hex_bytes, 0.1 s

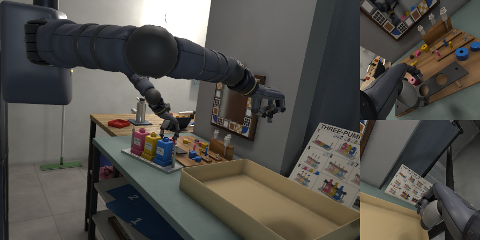R 296 161 864, 40 90 17, 84 -43 33, 0, tips 21 44 80, 18 47 124, 6 44 75, -10 40 66, -22 39 60. L -5 398 1342, 0 100 0, -81 0 -58, 56, tips 15 -11 124, 24 -83 126, 6 -82 125, -9 -40 66, -21 -39 60. Base. Camera 456, 3 22 97, 99 -12 0

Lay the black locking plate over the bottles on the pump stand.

800800800800800800FFF800800800800800800800800800800800800800800800811801873800800800696800800800800800800800800800800800800800800800800800800
